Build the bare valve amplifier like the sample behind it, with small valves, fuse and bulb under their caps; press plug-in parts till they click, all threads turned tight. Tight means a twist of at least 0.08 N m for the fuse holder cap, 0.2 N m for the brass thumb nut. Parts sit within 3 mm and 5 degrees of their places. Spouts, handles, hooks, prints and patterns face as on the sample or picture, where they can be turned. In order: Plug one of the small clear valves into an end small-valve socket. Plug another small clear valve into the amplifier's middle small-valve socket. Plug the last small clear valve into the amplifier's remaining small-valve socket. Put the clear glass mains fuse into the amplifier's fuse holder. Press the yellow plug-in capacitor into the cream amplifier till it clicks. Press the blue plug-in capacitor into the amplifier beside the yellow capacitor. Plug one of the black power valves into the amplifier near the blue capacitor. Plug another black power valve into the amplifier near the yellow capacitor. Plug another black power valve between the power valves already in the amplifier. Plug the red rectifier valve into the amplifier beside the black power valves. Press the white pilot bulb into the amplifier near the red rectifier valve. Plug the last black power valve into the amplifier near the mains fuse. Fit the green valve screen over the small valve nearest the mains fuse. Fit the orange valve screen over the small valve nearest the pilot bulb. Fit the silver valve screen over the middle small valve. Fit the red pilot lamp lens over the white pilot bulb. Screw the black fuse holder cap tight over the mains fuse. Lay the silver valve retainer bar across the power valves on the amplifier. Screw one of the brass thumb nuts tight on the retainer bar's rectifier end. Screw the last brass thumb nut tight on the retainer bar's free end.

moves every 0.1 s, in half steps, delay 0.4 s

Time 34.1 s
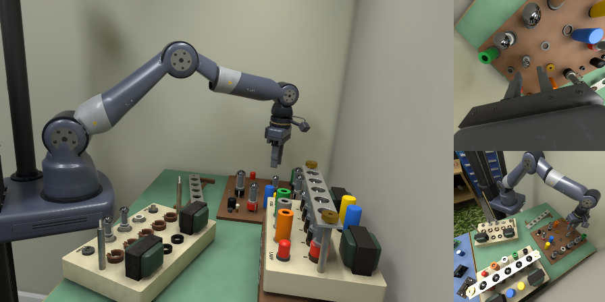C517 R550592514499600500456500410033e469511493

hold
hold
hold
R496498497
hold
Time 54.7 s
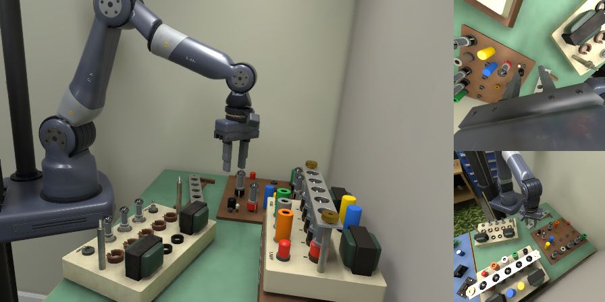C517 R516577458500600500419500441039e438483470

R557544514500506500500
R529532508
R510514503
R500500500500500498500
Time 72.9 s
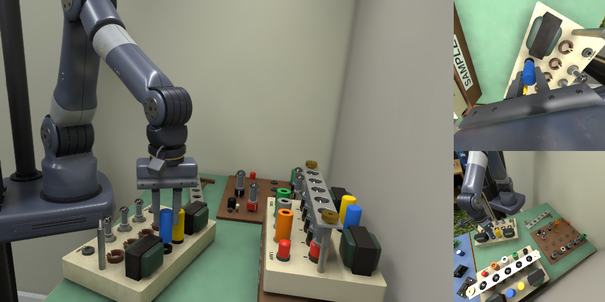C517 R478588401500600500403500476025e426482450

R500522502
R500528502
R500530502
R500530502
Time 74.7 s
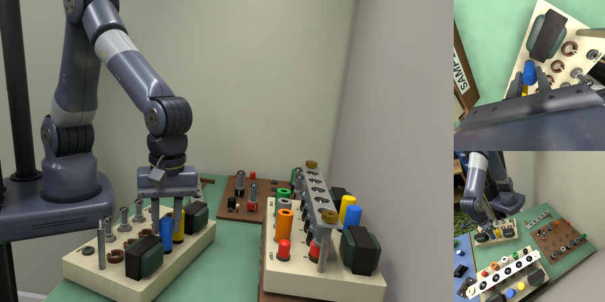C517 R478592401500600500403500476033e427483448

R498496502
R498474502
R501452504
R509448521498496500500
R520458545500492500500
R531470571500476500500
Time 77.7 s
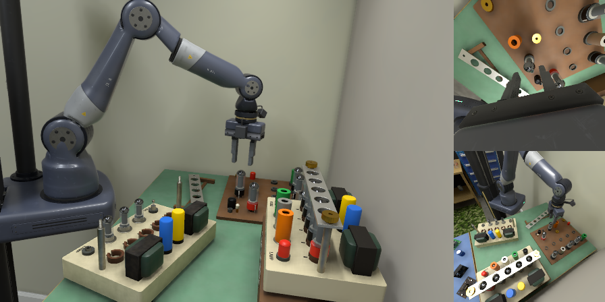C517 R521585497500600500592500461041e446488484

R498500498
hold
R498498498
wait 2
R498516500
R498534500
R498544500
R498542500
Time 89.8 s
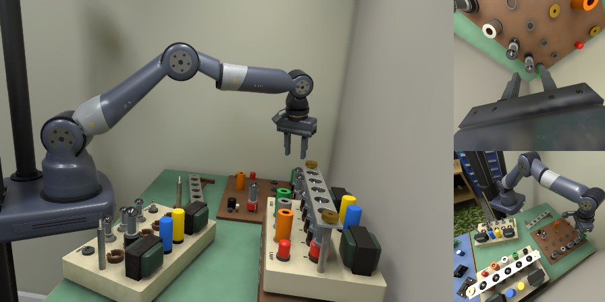C517 R564580508512598518419499558041e473514486

R498498500
hold
R498498500
hold
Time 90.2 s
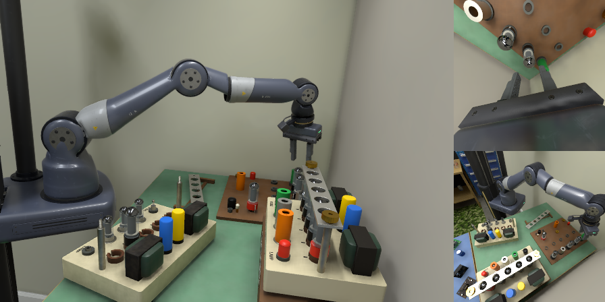C517 R569585512513598518420500560041e477522488

R496496497
hold
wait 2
R498496500493464493500
R498494500486426486500
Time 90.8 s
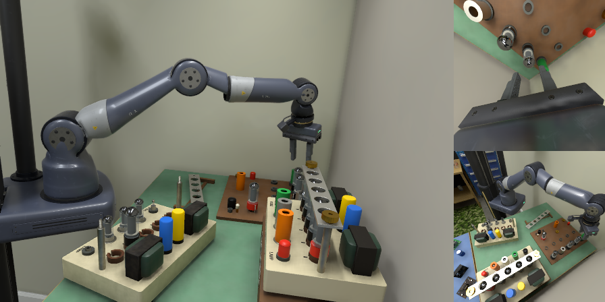C517 R569585512514597518420500560041e477522488

R498492502482412483500
R498494500482410485500
R498496500482408485500
R498498500480408487500
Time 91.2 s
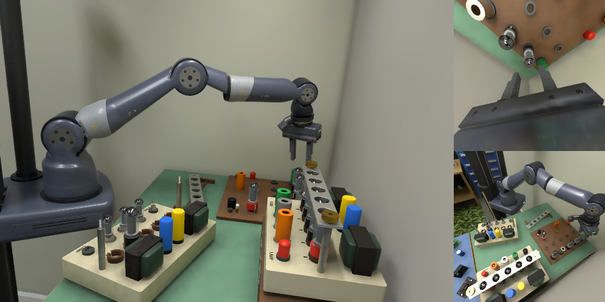C517 R569585512514598517414503551041e477521489

R496496499480410487500
R498496500481410489500
R498494498481410489500
R498496498481410489500
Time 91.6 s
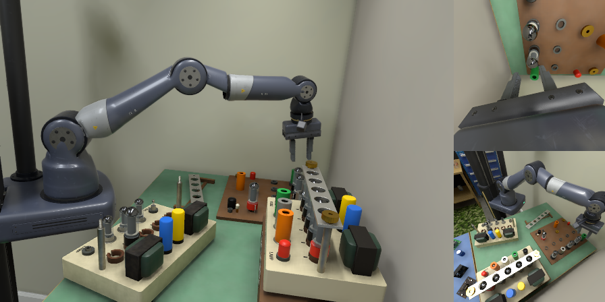C517 R569584512515598514403517484041e477521490

R496496499481410491500
R498496500479412493500
R498496500479412493500
R498498500481410493500
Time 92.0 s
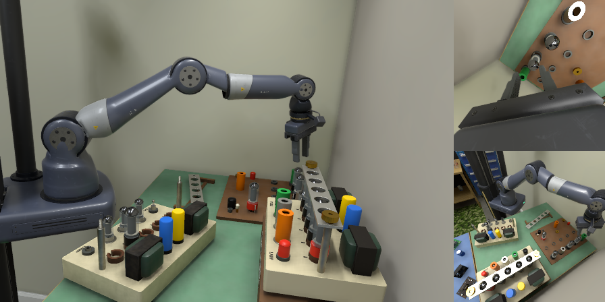C517 R569584512515598509437517424041e476521491

R498498500480408495500
R498500500478412495500
R496500499478412497500
R496500497478410497500
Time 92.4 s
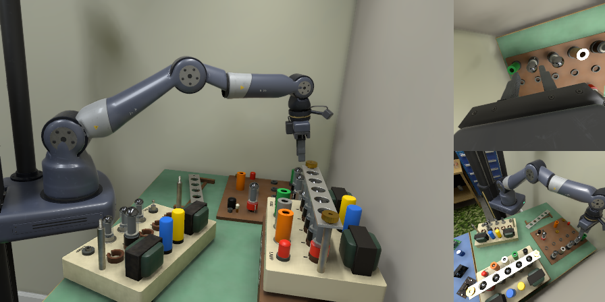C517 R569583512516599505499505400041e476521492

R498500498478410497500
R500500500478410499500
R498502500478410501500
R498502498480412501500
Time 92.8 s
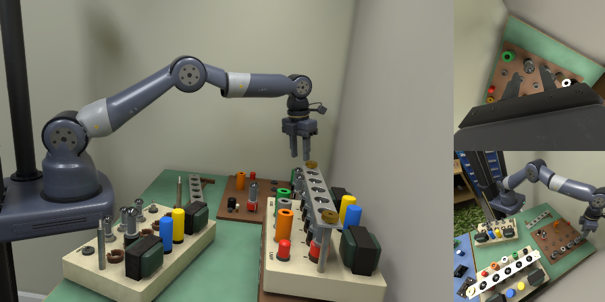C517 R568583513517599501562490423041e475520493

R498500498477410503500
R498502498475410503500
R498502498477408503500
R498500498477406505500
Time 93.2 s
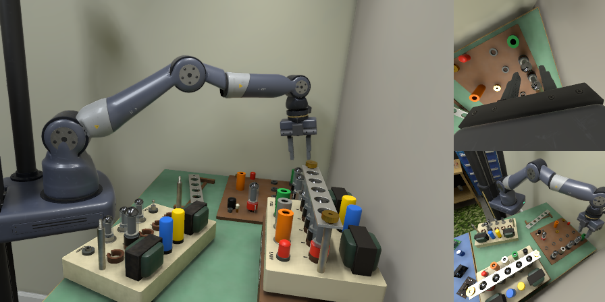C517 R569584512518598497596482481041e475520494

R498504498475408507500
R498506498477418507500
R498502498487452504500
R498500498496484501500
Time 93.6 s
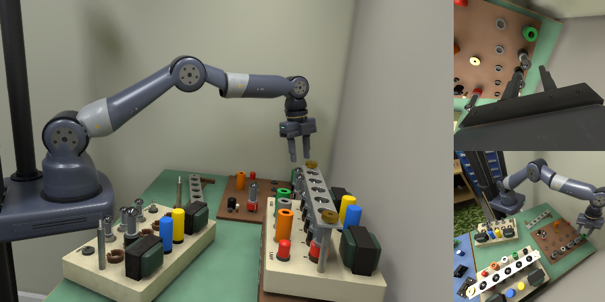C517 R569584512519598493586486549041e475520495

R498498500500498500500
hold
R498502500
R500516500
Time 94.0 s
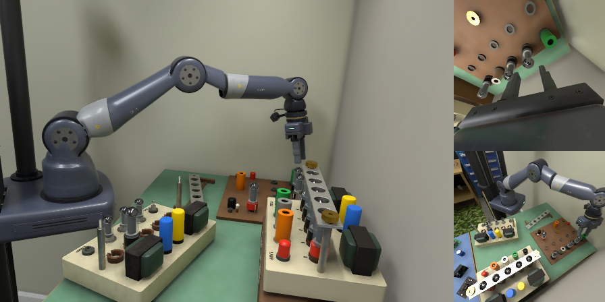C517 R569585512520597490546500589041e475521496

R500532500
R500542500
R500544500
R498538500
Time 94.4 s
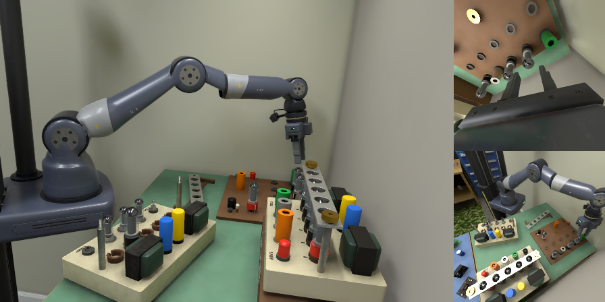C517 R569586512520597490545500589041e475521496

R498528500
R498514498
hold
hold
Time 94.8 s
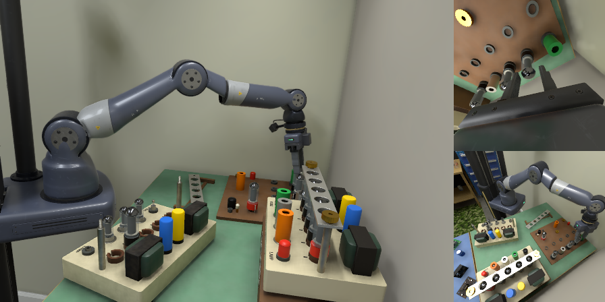C517 R569596512520598490545500589041e476523497

R498498500
R498498500500500500460
hold
hold
hold
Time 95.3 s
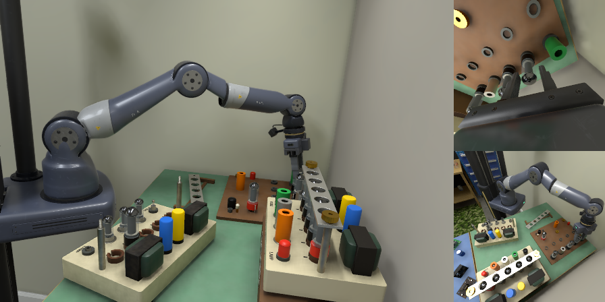C517 R569599512520597490545500589041e477524497

hold
hold
hold
hold
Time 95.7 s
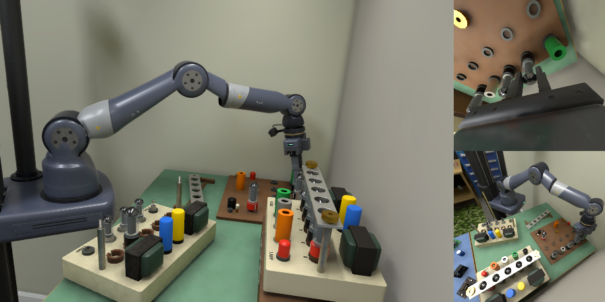C517 R569599512520598490545500589028e477524497

R498496500
R498476500
R495454495
R475438478502504498500
R453434457504510501500
R435438441506524501500
R424454433508538503500
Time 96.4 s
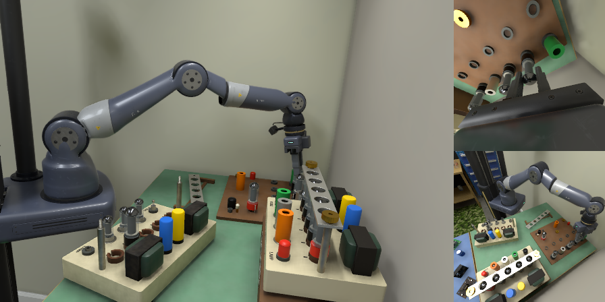C517 R569595512520597490545500589027e476523497

R417462428512554504500
R417468428514566504500
R417472426515572506500
R417472426513576508500
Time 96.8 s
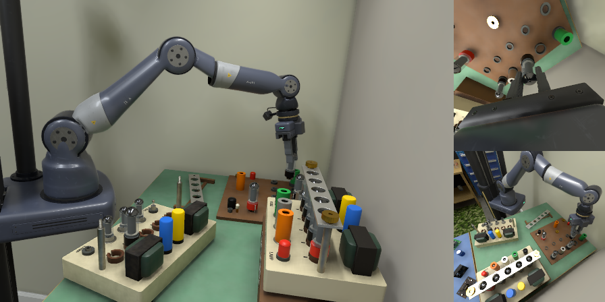C517 R558582502519598491557497582027e468508491

R417472428511580508500
R417472428511580508500
R415472426509580509500
R417474428507578509500
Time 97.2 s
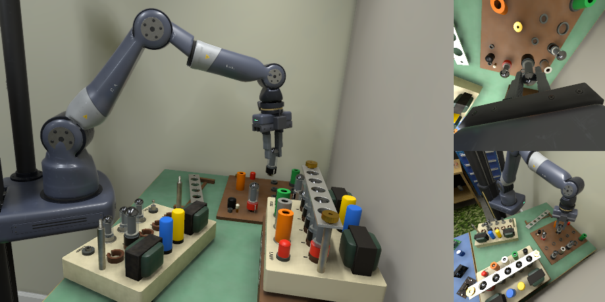C517 R540576486512599494589492544027e454493483

R417474428505578511500
R417472428505578511500
R419472428503578510500
R419474428500578512500
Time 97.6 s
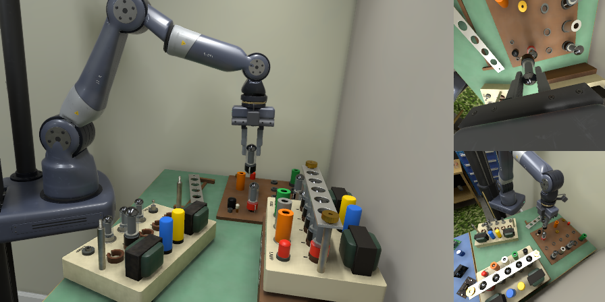C517 R522570470503600497599497484027e441485475

R417474426498580514500
R417474426496580514500
R417482428494578515500
R417494428494576515500
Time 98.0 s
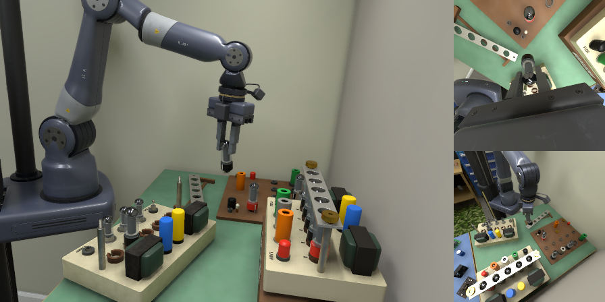C517 R504564455495600501573504432027e429479470

R421514429492572515500
R428538434492564513500
R443568448492552511500
R459588464495538509500
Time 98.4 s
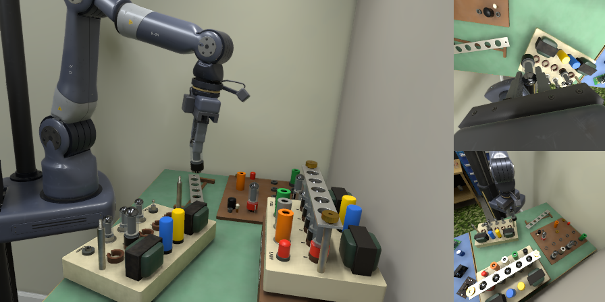C517 R486559439486599504520507402027e420477467

R478584481495522505500
R493566493498510502500
R498536500
hold
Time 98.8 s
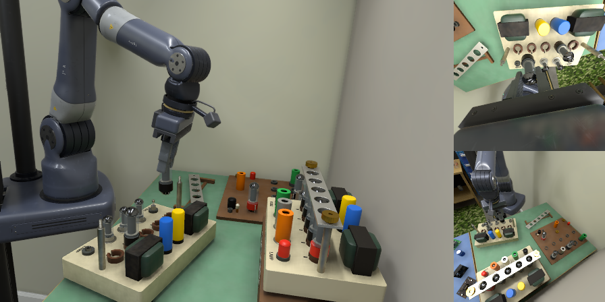C517 R472570426479598507475502403027e418477464

hold
hold
R500500500
hold
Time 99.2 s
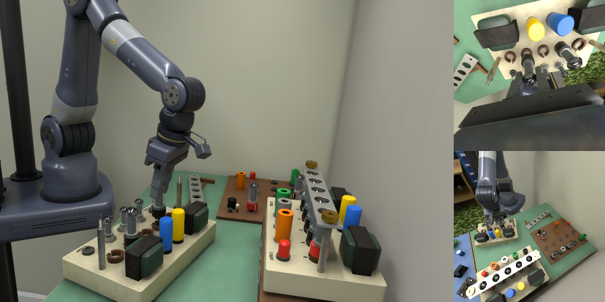C517 R470582424478597507468500405027e423479459

R500504500498500500500
R502510502
R501514504
R500514502
R500514500498500500500
R500516500
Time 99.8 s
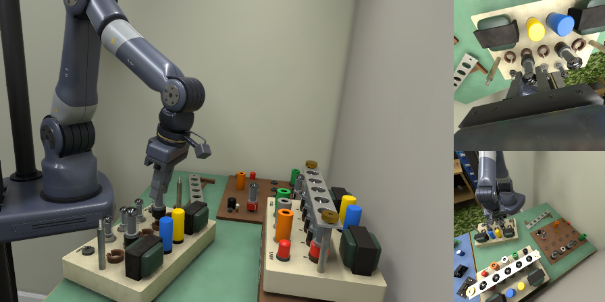C517 R470583424479597507468500405027e423479459

R498516500
R498516500
R498518500
R496526501
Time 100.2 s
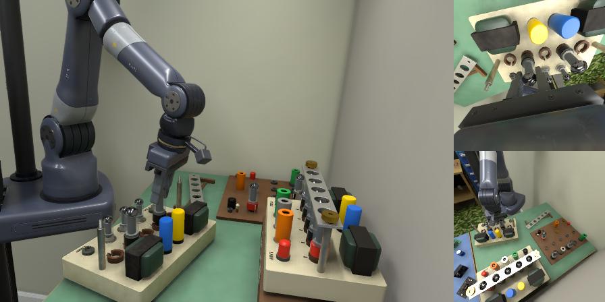C517 R470586424479597506468499405027e424479459

R496530501
hold
hold
R498518500
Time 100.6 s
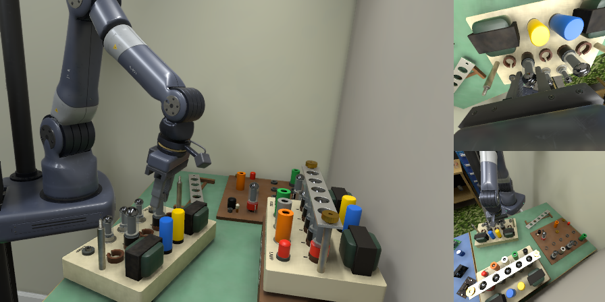C517 R470588424479598506468499405027e425480458

R498508500
R500502500
R500498500
R500496500
hold
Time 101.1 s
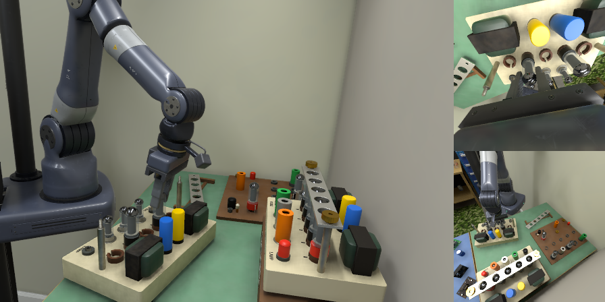C517 R470588424479597506468499405027e426480458

hold
R500496500500500500514
hold
hold
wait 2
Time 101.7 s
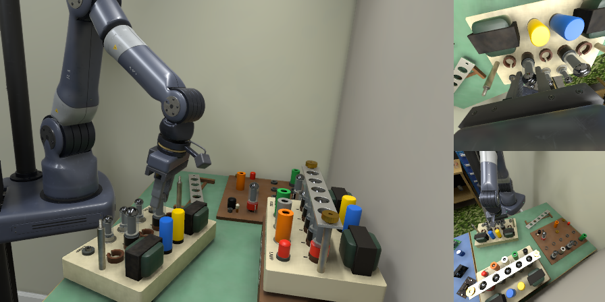C517 R470588424479597506468499405027e425480458

hold
R498488500
R498466500
R510452503500498500500
R527452512
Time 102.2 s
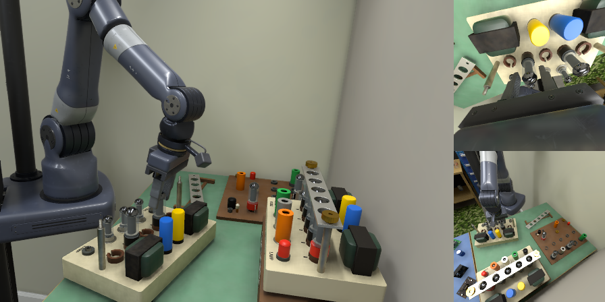C517 R470588424479597506468499405041e425480458

R549462523502492500500
R574476532505480497500
R590490539505464493500
R593498541507450491500
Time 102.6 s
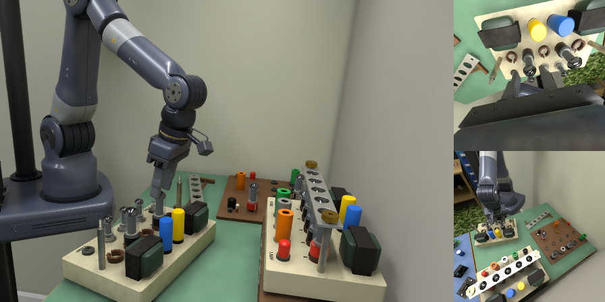C517 R472580425479598506469499405041e423478460

R595500541510442489500
R595502541510438489500
R595502541508436489500
R595502541508436489500
